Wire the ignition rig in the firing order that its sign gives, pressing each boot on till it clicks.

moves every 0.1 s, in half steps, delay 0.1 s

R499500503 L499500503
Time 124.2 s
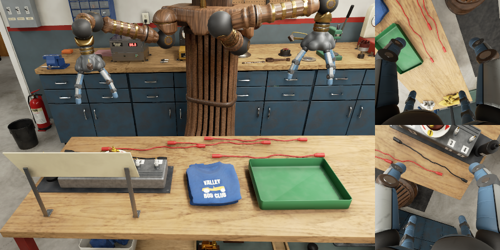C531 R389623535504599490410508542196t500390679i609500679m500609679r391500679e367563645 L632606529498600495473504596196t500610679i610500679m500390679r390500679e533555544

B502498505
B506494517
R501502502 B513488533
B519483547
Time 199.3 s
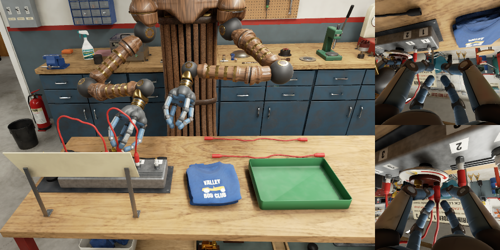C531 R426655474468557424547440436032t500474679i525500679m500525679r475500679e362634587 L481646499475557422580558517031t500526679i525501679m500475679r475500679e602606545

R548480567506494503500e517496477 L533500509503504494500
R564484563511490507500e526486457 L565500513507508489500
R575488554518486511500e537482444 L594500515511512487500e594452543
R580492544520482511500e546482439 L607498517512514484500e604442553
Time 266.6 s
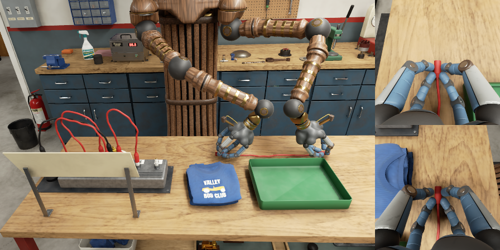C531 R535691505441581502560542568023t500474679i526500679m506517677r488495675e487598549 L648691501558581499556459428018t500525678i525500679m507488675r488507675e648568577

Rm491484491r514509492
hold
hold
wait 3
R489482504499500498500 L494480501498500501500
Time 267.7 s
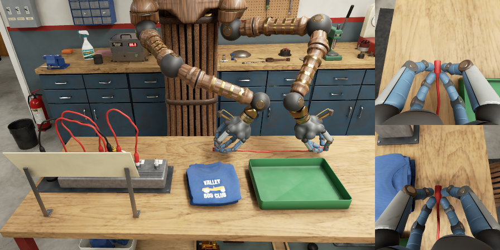C531 R531683505446584500564542564022t500474679i526500679m507515677r489494675e478593544 L644684500555584498560459432018t500525678i525500679m507488675r488507675e649564579

R419444507485518481500e380462463 L425456497486484520500e489498485
R413446509485518481500e369468473 L412458495484484521500
R413444509484518479500e368472483 L406454494482482522500
R415448509484518479500e371474493 L406458496482482524500
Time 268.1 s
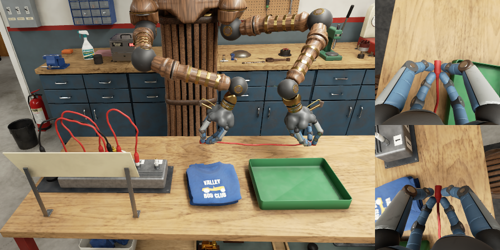C531 R515672506458590494577539550022t500474679i526500679m507515677r489494675e449582536 L627674499543590493574461444018t500525678i525500679m507488675r488507675e650559583

R415450509484520479500e376476502 L404462497482482524500e493522483
R417454508484518479500e381480513 L403464496482484522500e493524479
R417458508485518481500e385486517 L400470495482484522500e485524470
R417464508486516483500e391492523 L400474495482484522500
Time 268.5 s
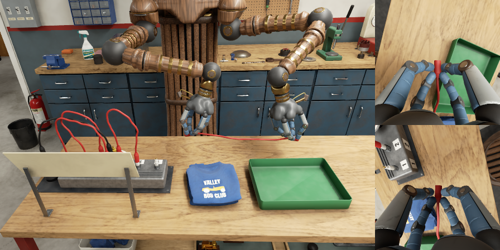C531 R497662507471595486588532534022t500474679i526500679m507515677r490493675e420574537 L606666498528595485586468460018t500525678i525500679m507488675r488507675e651558584

R419466507486516483500e392494529 L399474496484484521500
R422470508486516483500e395498535 L400478498486486520500
R423470507486516483500e397500541 L400480498486486520500
R423476507486514483500e404504546 L400482498484486521500
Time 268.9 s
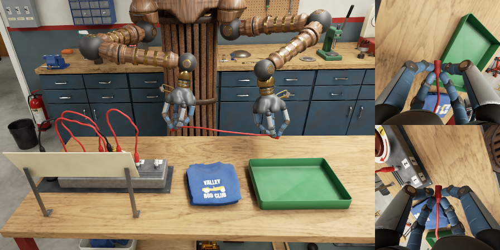C531 R480654508482596477595523520022t500474679i526500679m507515677r490493675e394570544 L584661497516596477594478474018t500525678i525500679m507488675r488507675e650560582

R425476506486514483500 L400484498484486521500
R428478507486514483500 L401484497485486518500
R428480507486514483500 L401486497485486518500e465536446
R430482506486514483500 L400490498486488520500
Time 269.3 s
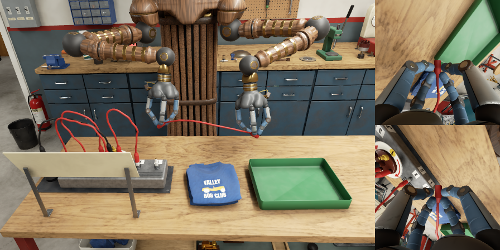C531 R464649509492594468599511507022t500474679i526500679m507515677r490493675e372570557 L562657495506594467598489486018t500525678i525500679m507488675r488507675e646566576

R432484507486516483500 L398490499486488520500
R434488506485514486500 L400490498485486518500
R436488505485514486500e437526566 L400490498485486518500e446544439
R436488505486514483500e440528572 L399492500485486518500e443542441
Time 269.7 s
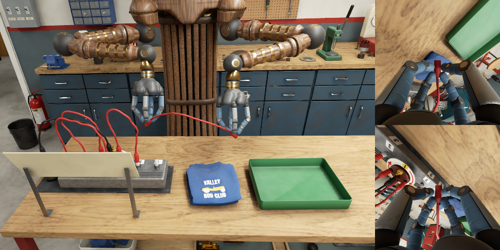C531 R450645510499591458600499496022t500474679i526500679m507515677r490493675e354573573 L539655494497591458600502497018t500525678i525500679m507488675r488507675e639573567

R437490504486514483500 L400494502483486519500
R440492504484514484500 L400496502483486519500
R444492502483516482500 L401494499485486518500e430550446
R445496501483516482500 L401496499484486521500e426552451
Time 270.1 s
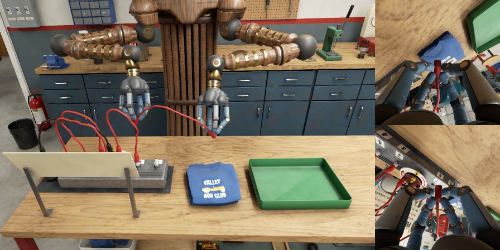C531 R436643510505585447598485486022t500474679i526500679m507515677r490493675e340579593 L517653494490584447598516507018t500525678i525500679m507488675r488507675e628582556

R447496500483516482500 L399496500484486521500e423556454
R452498497483516482500 L401498499483486519500e418560457
R457502493483516482500 L400500495481484520500e413560460
R459504484482516480500 L401500488482484522500e411556466
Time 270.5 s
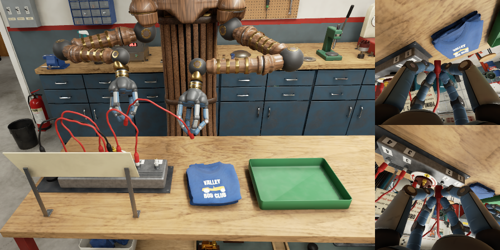C531 R424642508509576436592470477022t500474679i526500679m507515677r490493675e332590612 L494652493485576437593532516018t500525678i525500679m507488675r488507675e612592547

R463506475482516480500 L404502481482484522500e410554471
R467510463482516480500 L406504473481484523500e411552477
R475512452482516480500 L411506461481484523500e412552484
R483514445483514482500 L426508452483486519500e424542488
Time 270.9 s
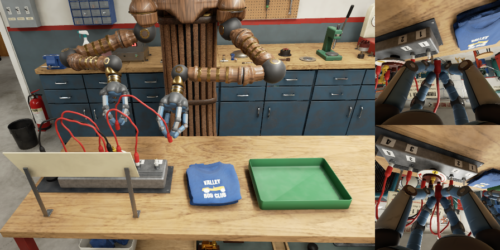C531 R416643501511566425583453471022t500474679i526500679m507515677r490493675e331605626 L472652487482564426584549522018t500525678i525500679m507488675r488507675e592602540

R491514440486512487500 L444508447486490515500
R496512445491508492500 L467506447490494510500
R501508453495504496500 L488506454
R503504466497502499500 L499504466497500502500
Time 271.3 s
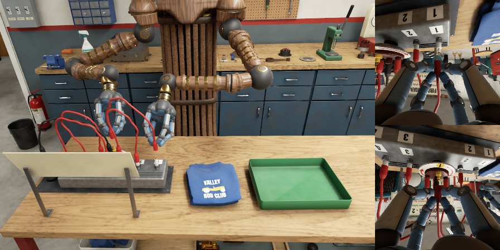C531 R413646488511558419577443469022t500474679i526500679m507515677r490493675e335618625 L460653476482557420577559524018t500525678i525500679m507488675r488507675e578609538

R503502477 L503502477498500501500
R501500490 L503502489e495498499
hold
R504500502 L503500501
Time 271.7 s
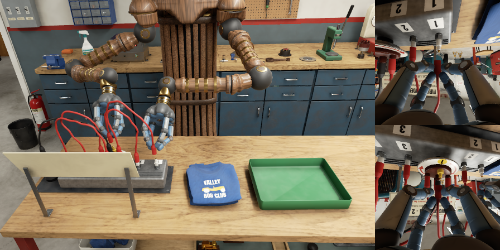C531 R413646483510558419576443469022t500474679i526500679m507515677r490493675e337619621 L460654471482556419577559524018t500525678i525500679m507488675r488507675e577609538

hold
hold
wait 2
R506500503 L505502504
hold
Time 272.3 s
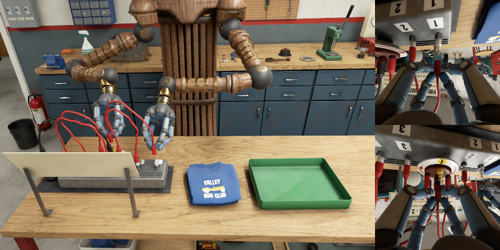C531 R413646483510558419576443469022t500474679i526500679m507515677r490493675e337619621 L460654471482556419577559523018t500525678i525500679m507488675r488507675e578609538

hold
L502500503
hold
R503502501 L502502503
R506514499498498501500e511506475 L504516502
R509526495495498503500e516516475 L504530502499500498500
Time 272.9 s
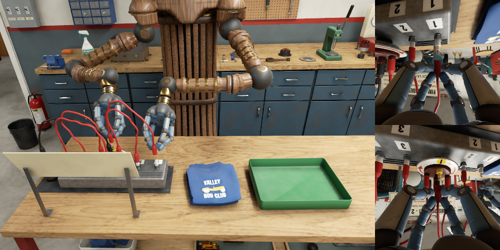C531 R414646483510557419576443469022t500474679i526500679m507515677r490493675e337619620 L461654471482556419577559523018t500525678i525500679m507488675r488507675e578609538

R506526499 L504530502
R504522502 L502522503
R500518504 L503520505
R502518503 L501518506
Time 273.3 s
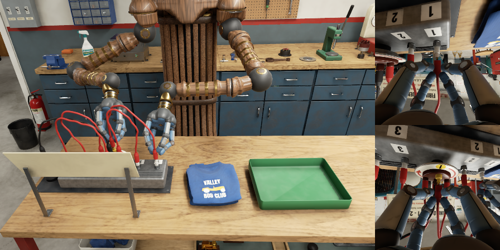C531 R414651482510556418577443471022t500474679i526500679m507515677r490493675e338623621 L461660471482556419578559523018t500525678i525500679m507488675r488507675e578612539

L502510503
R502504503 L502504503
hold
hold
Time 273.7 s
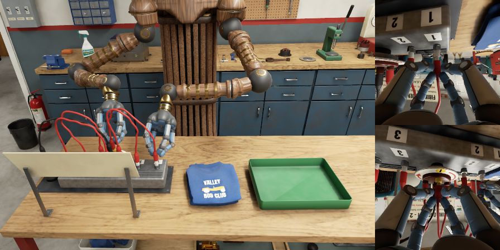C531 R414654482510556418577443471022t500474679i526500679m507515677r490493675e339625622 L461662471482556419578559523018t500525678i525500679m507488675r488507675e578613540

hold
hold
hold
hold
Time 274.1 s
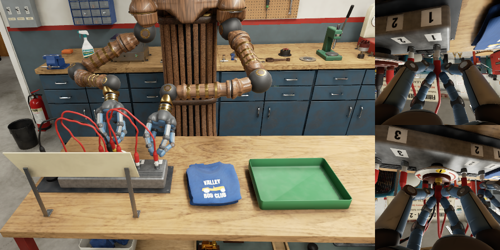C531 R414654482510556418577443471022t500474679i526500679m507515677r490493675e339625622 L461662471482556419578559523018t500525678i525500679m507488675r488507675e578614540

hold
R502510503 L502510503
R501518506 L501518506
R501522506 L502524508
R501526506 L502528508e494508501
R500532504 L503532505
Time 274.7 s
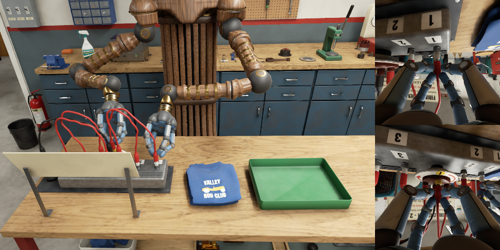C531 R414655483510555417577443472023t500474679i526500679m505516678r488494676e339626623 L461664472482555418577559523020t500525678i525500679m505486676r486505676e578615540

R502534503 L502534503
R503530501 L501532502
R501520497 L500526500
R501506495 L500512496
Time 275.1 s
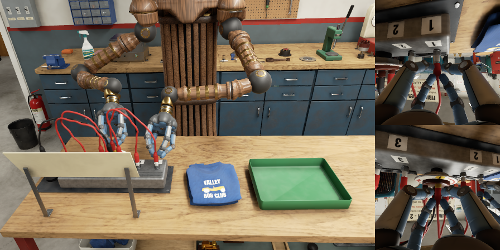C531 R414657484510554417577443473026t500474679i526500679m502520679r484497678e340629625 L462665473482554418577560522024t500526678i525500679m501482678r482502678e578616541

R502492492 L499498494
R503492494 L499498494
Lm494516490r517492490
hold
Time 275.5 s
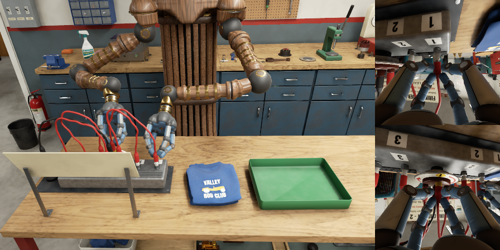C531 R414656483510556417577443472023t500474679i526500679m506516678r489494676e340627623 L461664471482555419577559523021t500526679i525500679m504486676r485505676e578615540

L502504503
hold
hold
hold
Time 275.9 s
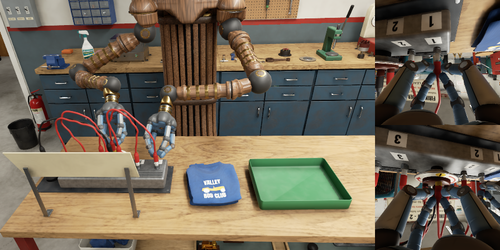C531 R414656483510556418577443471022t500474679i526500679m506516677r489494676e340626623 L461664472482555419577559523020t500526678i525500679m504486676r486505676e578615540

hold
L502512503
L503520505
L504526507
L501532506
